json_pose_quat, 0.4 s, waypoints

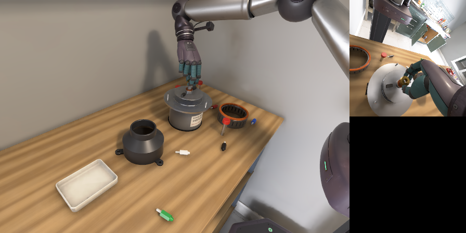R 605 -32 186, 0 0 -100, -78 63 0, 21, tips 14 29 124, 24 66 125, 6 64 125, -10 43 56, -22 42 51. Base. Camera 307 546 483, 42 -70 -58, -82 -56 8
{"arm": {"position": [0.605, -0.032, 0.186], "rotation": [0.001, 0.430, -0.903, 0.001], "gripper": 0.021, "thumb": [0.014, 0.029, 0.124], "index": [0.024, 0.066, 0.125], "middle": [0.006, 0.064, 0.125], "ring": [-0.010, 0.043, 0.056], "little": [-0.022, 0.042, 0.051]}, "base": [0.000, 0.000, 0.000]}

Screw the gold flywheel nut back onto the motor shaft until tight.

{"arm": {"position": [0.606, -0.031, 0.172], "gripper": 0.006, "thumb": [0.015, 0.041, 0.121], "index": [0.022, 0.058, 0.123], "middle": [0.006, 0.059, 0.123], "little": [-0.021, 0.042, 0.050]}}
